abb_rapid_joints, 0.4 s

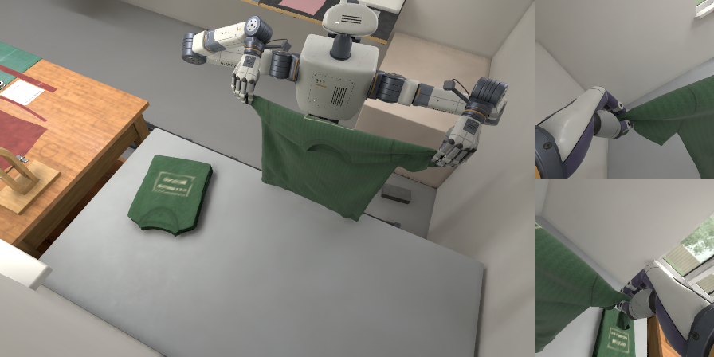R joints 120 72 -60 136 87 -98 61, 389 -258 506, 34 1 -94, 94 1 34, 1, tips 13 36 125, 21 52 126, 3 53 127, -13 48 122, -28 49 109. L joints 121 79 -74 107 97 -75 26, 489 345 542, 31 -23 -92, -92 16 -35, 0, tips 15 -40 125, 22 -51 126, 5 -49 127, -12 -46 122, -28 -49 109. Torso joints 718. Base. Camera 1175 -4 1299, -53 -12 -84, -27 96 4
T_ROB_R: MoveAbsJ [119.7,72.1,-60.1,135.9,87.3,-97.9,61.3], vmax, fine, tool0;
T_ROB_R: g_MoveTo 1.3;
T_ROB_R: Set_thumb [13.4,35.8,124.7];
T_ROB_R: Set_index [21.5,51.6,126.1];
T_ROB_R: Set_middle [2.5,52.7,126.5];
T_ROB_R: Set_ring [-12.6,47.5,122.2];
T_ROB_R: Set_little [-27.5,49.0,109.2];
T_ROB_L: MoveAbsJ [121.0,78.6,-74.1,107.5,97.0,-75.4,26.4], vmax, fine, tool0;
T_ROB_L: g_MoveTo 0.0;
T_ROB_L: Set_thumb [15.3,-39.6,124.7];
T_ROB_L: Set_index [21.9,-50.9,125.9];
T_ROB_L: Set_middle [4.8,-48.7,126.6];
T_ROB_L: Set_ring [-12.3,-46.5,121.8];
T_ROB_L: Set_little [-27.5,-49.1,109.2];
Set_torso [717.8];
Set_base [0.0,0.0,0.0];

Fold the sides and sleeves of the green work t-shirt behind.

T_ROB_R: MoveAbsJ [115.2,73.2,-62.4,135.4,82.3,-93.9,59.5], vmax, fine, tool0;
T_ROB_R: g_MoveTo 0.0;
T_ROB_R: Set_thumb [20.7,79.1,100.6];
T_ROB_R: Set_index [18.3,26.2,113.2];
T_ROB_R: Set_middle [4.8,38.5,119.1];
T_ROB_R: Set_ring [-12.5,47.0,122.0];
T_ROB_R: Set_little [-27.4,49.0,109.2];
T_ROB_L: MoveAbsJ [117.4,76.9,-75.6,106.4,94.7,-71.2,26.3], vmax, fine, tool0;
T_ROB_L: Set_thumb [21.1,-81.1,100.4];
T_ROB_L: Set_index [18.0,-25.3,112.7];
T_ROB_L: Set_middle [5.0,-34.8,118.7];
T_ROB_L: Set_ring [-12.3,-46.4,121.8];
Set_base [0.0,-0.1,0.0];
